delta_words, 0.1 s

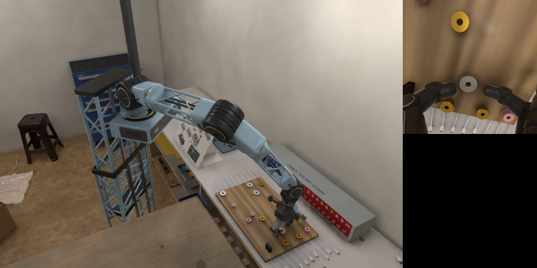R 362 1117 906, 0 100 1, 78 0 63, 45, tips 0 -36 158, 30 125 157, 0 33 160, -30 125 157. Base. Camera 1156, -1 53 85, 100 2 0

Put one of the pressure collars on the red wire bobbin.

R down 9 tipaway 0 open 1t500500500i500500500m500501500r500500500 B500500500
